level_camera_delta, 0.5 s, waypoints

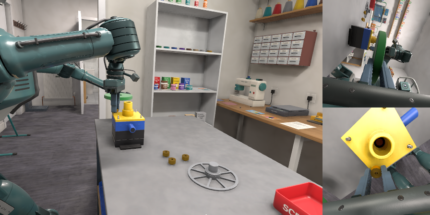R -175 195 784, 0 100 -1, -9 -1 -100, 23. L -222 183 1037, 34 -1 -94, 1 -100 1, 16. Base. Camera 323, 1 22 97, 100 -6 0

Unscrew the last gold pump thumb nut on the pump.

R500499500500370501477 L500500499501501499498 B500500500
